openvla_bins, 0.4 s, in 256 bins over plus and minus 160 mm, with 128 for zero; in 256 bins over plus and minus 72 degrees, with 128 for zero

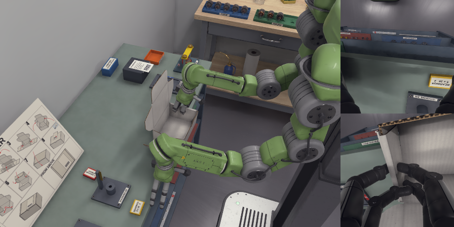R 52 -24 1448, -16 54 83, -50 68 -54, 3, tips 18 -14 146, 18 6 144, -18 17 148, -18 17 130. L -15 257 1172, 2 59 81, -32 77 -55, 126, tips 19 100 127, 18 -103 128, -18 -101 130, -18 102 129. Base. Camera 1921, 2 -71 -70

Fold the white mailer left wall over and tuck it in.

128 128 128 128 128 128 0 128 128 128 128 128 128 128 128 128 128 128 128 130 114 129 128 130 130 255 128 128 128 128 128 128 128 127 128 128 128 128 128 128 128
